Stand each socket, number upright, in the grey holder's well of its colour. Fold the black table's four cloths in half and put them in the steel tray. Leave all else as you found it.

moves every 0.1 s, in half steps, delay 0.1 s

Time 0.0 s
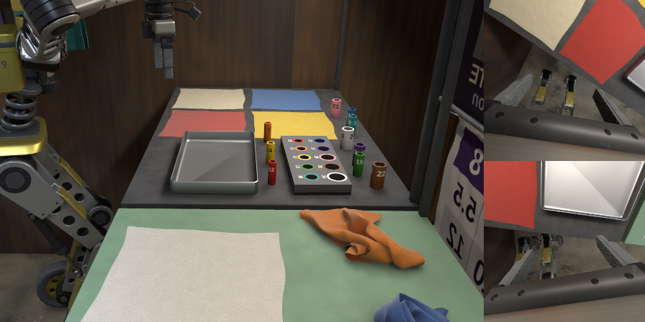C524 R451569535500600500536500407110e410524477 L438567620500600500537500407110e391523675

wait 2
R500500504504502500500
R498500508508506502500
R497500514514510503500e492502494
R495500520520516505500e488502493
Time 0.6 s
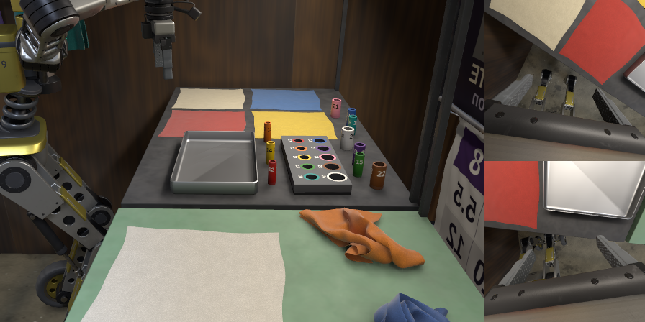C524 R451569537499600504533504406110e410525477 L438567620500600500537500407110e391523675

R495496526526520507500e487508489
R496492532532524508500e487512487
R496488538537528510500e485514487
R498480544543532514500e485518485
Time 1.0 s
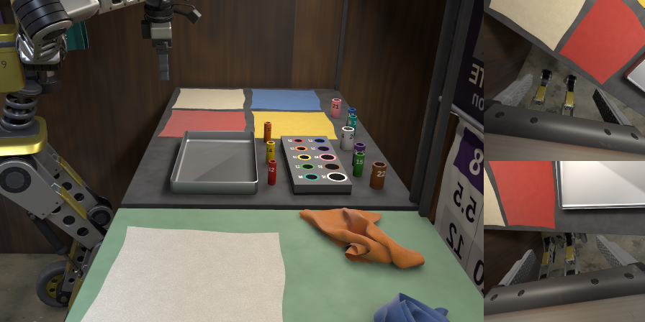C524 R450568543496596526516527405110e407526474 L438567620500600500537500407110e391523675

R502470548547536518500e485522483
R508460550553540521500e485524483
R515450551557544527500e485526483
R520438547562546533500e485530483
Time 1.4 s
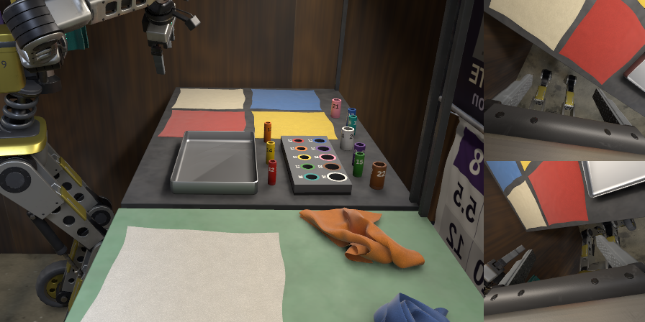C524 R451560554495579562484560422110e404531471 L438567620500600500537500407110e391523675

R528426541566546539500e487532485
R540416532570548545500e491540484
R551410520573548550500e495544486
R560408505573546558500e500540490
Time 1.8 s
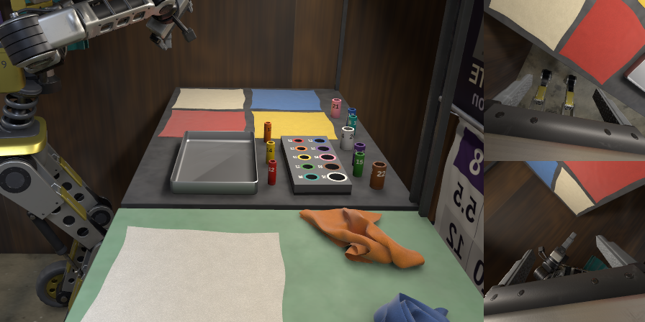C524 R458543562505538592440575473110e401538467 L438567620500600500537500407110e391523675

R572410488575542564500
R583418474580540570500
R594434461580538578500e514542499
R604454451580532586500e520544501
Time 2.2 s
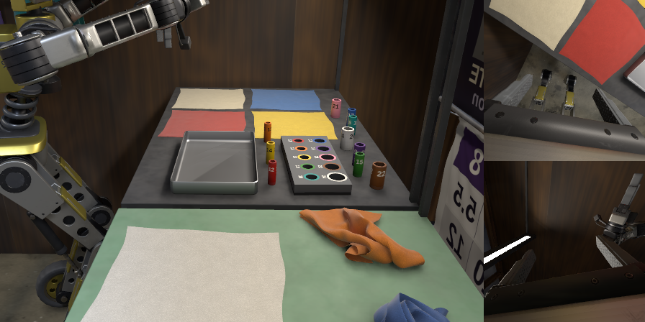C524 R475525559530490595411531532110e402546465 L438567620500600500537500407110e391523675

R609478447583528592500e524536505
R615508446581526596500
R616538450581524602500
R612566456583522606500e537524518 Le500500500
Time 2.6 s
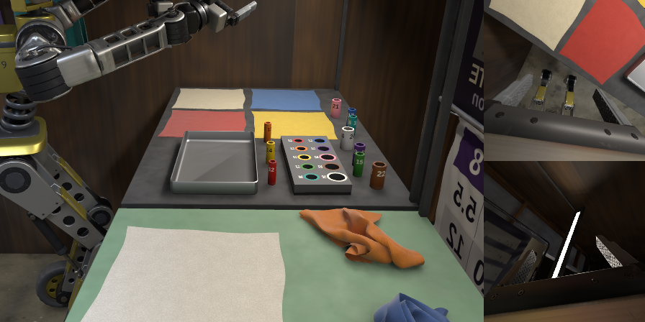C524 R500522547565472571429443542110e407555467 L438567620500600500537500407110e391524675

R602588467581520608500e543518522
R597608475586524614500e547510528 Le500500500
R574620488577526606500e547502526
R548612494567532597500e541498526
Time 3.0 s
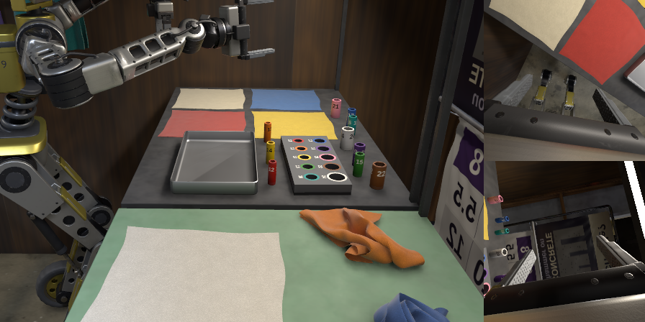C524 R521543541588500548504400494110e416559471 L438567620500600500537500407110e391523675

R530610497558534589500e539494526
R516602499552538582500e535488526 Le498498500
R502590500546542576500e533486526 Le498502500
R490578498539544568500e529484527 Le500504500
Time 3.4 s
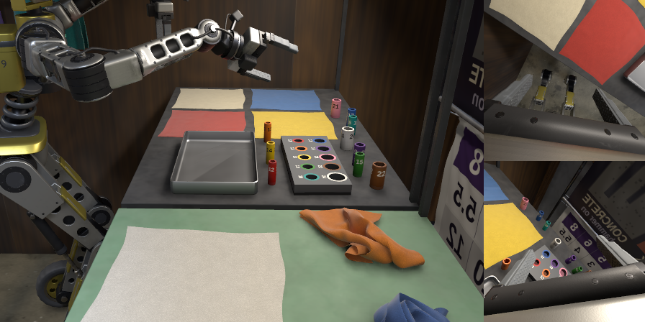C524 R527566541584542533554434447110e424557477 L438567620500600500537500407110e391523675

R484568497533544562500e525484525
R478556495527544557500e523480525
R474546493523546551500e521480523
R472536491516544543500e517478521
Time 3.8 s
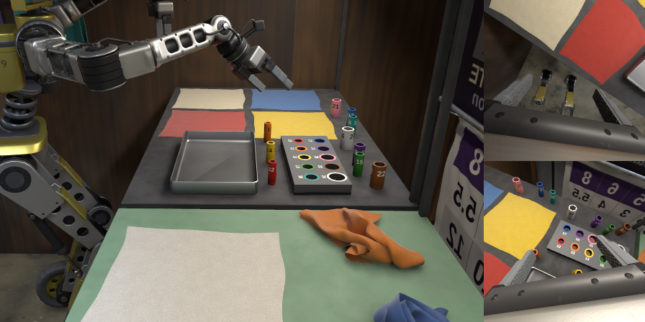C524 R523581540567572521551477417110e430554483 L438567620500600500537500407110e391523675

R470528491512542539500e515476521
R469518489510540534500e513482517
R472512491505536530500e511484515
R474510491503530524500e511482515
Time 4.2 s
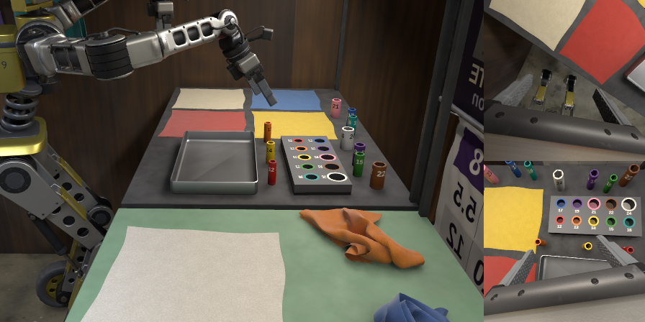C524 R516586538549587509525496403110e433549487 L438567620500600500537500407110e391524674

R478506491503526520500e507484512
R482502493501522516500e504488510
R486500495501516512500e504490508
R490500496500512508500e502490506
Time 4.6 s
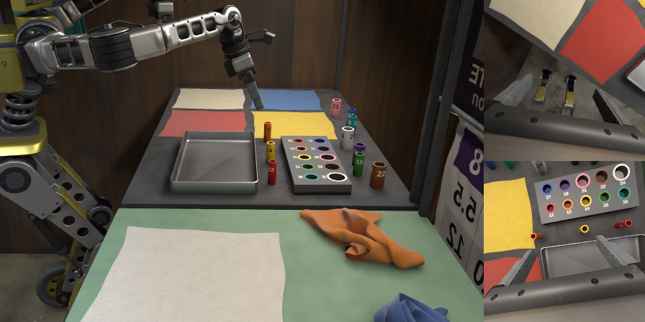C524 R511587536537593502507500400110e435546490 L438567620500600500537500407110e391524675

Re502496504
R498500500500502502500
hold
hold
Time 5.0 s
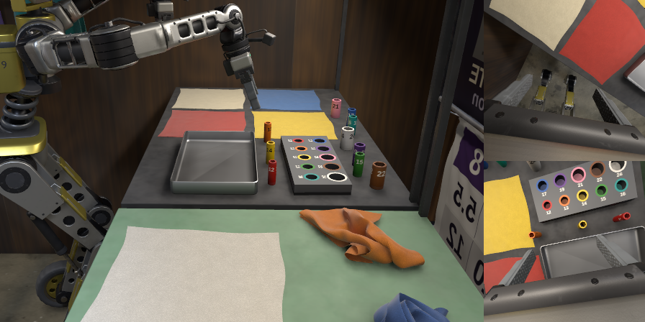C524 R510587536534594501502500400110e435545491 L438567620500600500537500407110e391524675

B501500499
B508500490
B520500474
R504504498 B533499457
R504504496 L506502498 B542498445
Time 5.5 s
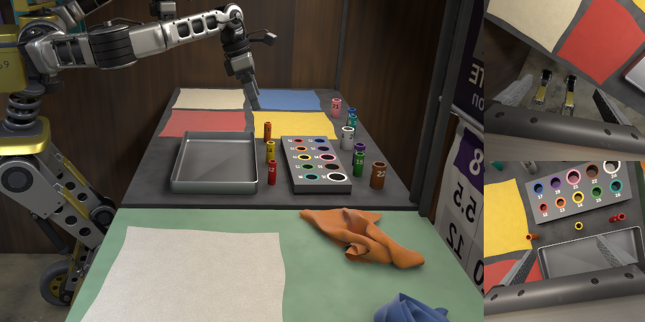C524 R511587531534594500499500400110e436545489 L442567618500600500533500406110e398524674

B546497439
R500500498 B545497440
B540498448
B529499462
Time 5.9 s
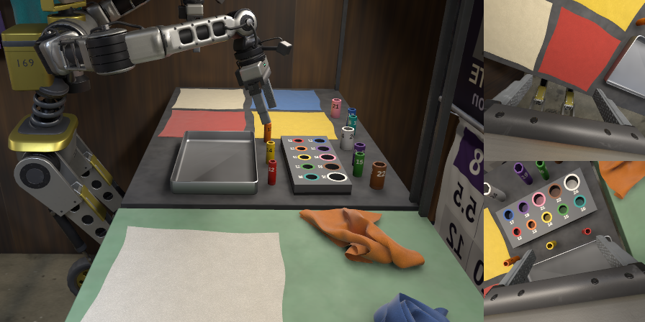C524 R519587507533594494481500402110e436545479 L467567605500600500516500401110e433524668

R498498502 B515500479
R498496502 L496498502
R498496504 B500500502
L498500502 B501499504
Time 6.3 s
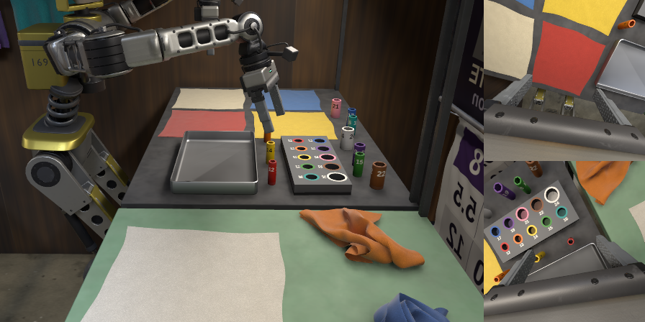C524 R521587497533594491473500404110e436545476 L476567599500600500508500400110e447524664

B503500504
B504500505
B505500506
B506500508
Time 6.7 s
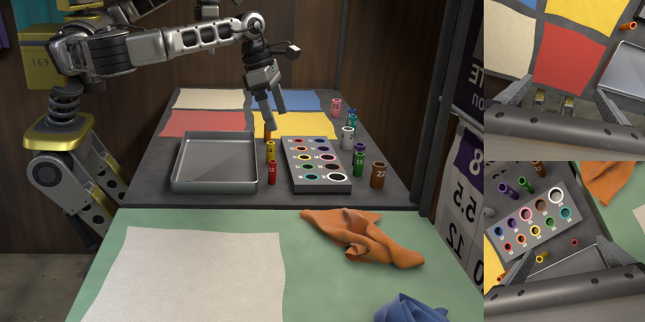C524 R523587499533594492475500403110e439545476 L477567600500600500510500400110e447524665

B507500509
B508500509
B509500510
B509500511
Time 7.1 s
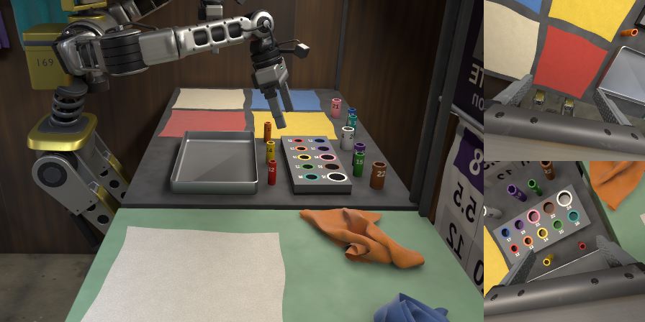C524 R528587503533594492477500403110e445545478 L479567603500600500512500401110e448524667

B509500512
R500500500 B510500513
B510500513
B510500513
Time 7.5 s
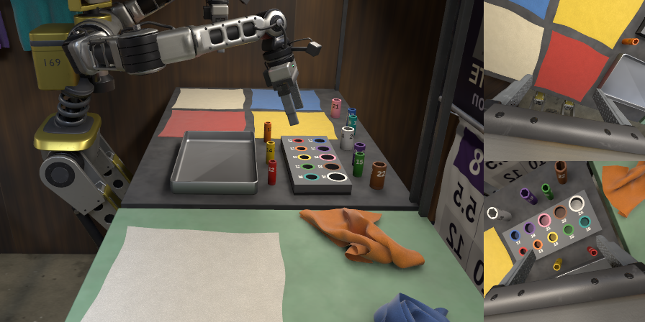C524 R535587509533594494481500402110e453545481 L483567608500600500516500401110e449524670

B510501513
B511501513
B511500513
B510500513
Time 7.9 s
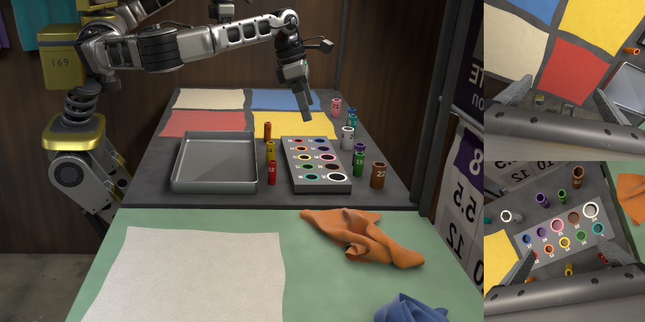C524 R543587517534594495485500401110e462545485 L486567613500600500520500402110e450524674

B509500513
B509500512
B509500511
B509500511
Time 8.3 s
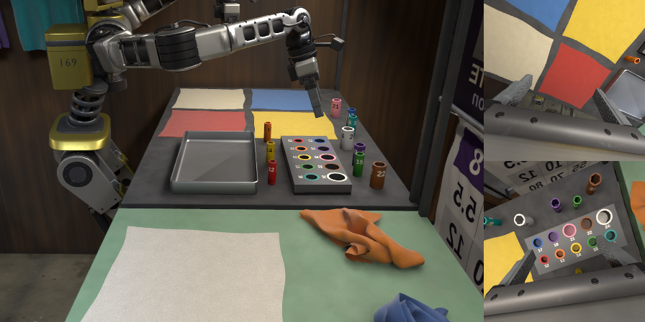C524 R550587524534594496489500401110e470545489 L490567617500600500524500403110e451524677

B508500510
B507500509
B506500508
B505500506
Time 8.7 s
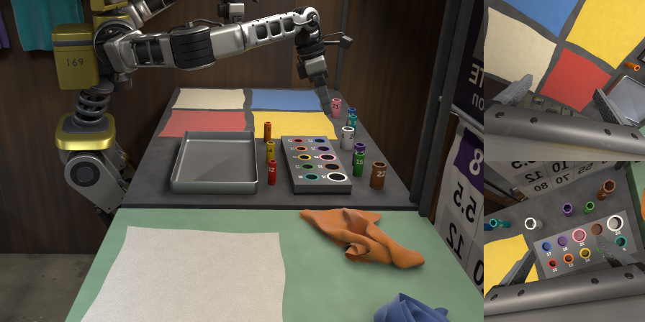C524 R556587530534594497492500400110e477545493 L492567621500600500527500404110e452524680

B504500505
B503500504
B502500503
hold
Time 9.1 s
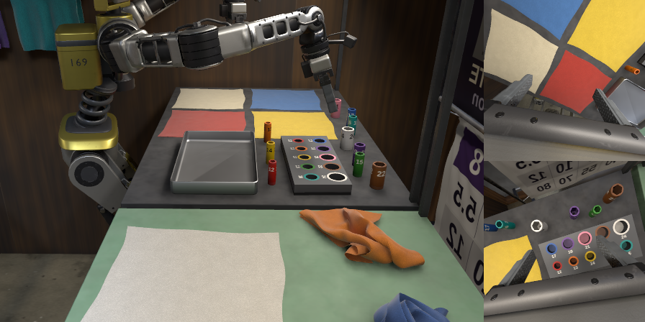C524 R559587533534594498494500400110e480545495 L494567623500600500528500404110e452524681

hold
hold
hold
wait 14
R508508508500498500494
